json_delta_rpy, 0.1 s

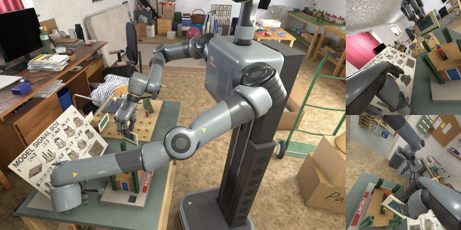R 496 -38 260, 2 1 -100, 72 69 2, 1, tips 17 36 124, 24 53 125, 6 54 125, -14 43 56. L 684 126 154, 4 -27 -96, -13 95 -27, 96, tips 17 13 122, 29 -106 123, 6 -107 125, -18 -107 121. Base. Camera 475 682 829, -20 -80 -57, -97 23 1

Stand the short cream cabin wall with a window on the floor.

{"right": {"position": {"x": 8.0, "y": 21.6, "z": -0.2}, "rotation": {"roll": 0.1, "pitch": 0.0, "yaw": 4.0}, "grip": 0.00}}
